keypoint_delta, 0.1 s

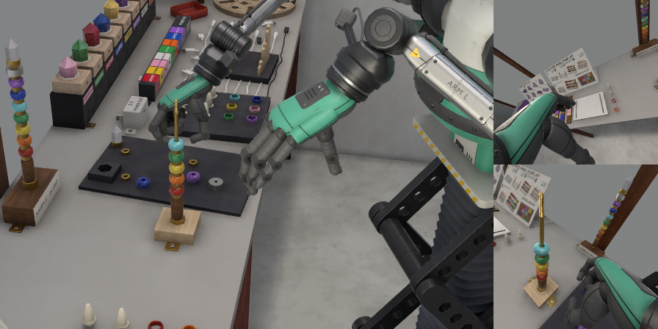R -97 814 1302, 5 94 -34, -98 -1 -18, 21, tips 17 22 106, 17 72 108, 6 44 72, -10 40 64, -22 39 56. L 80 576 868, 0 100 0, 97 0 23, 96, tips 15 12 123, 21 -106 124, 4 -106 125, -13 -107 122, -28 -104 102. Base. Camera 1751, 2 55 84, 100 -4 0

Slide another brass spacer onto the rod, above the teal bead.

R507534538495501500504501501t500500500i500500500m500500502r500500501l500500501 L500500500 B500500500
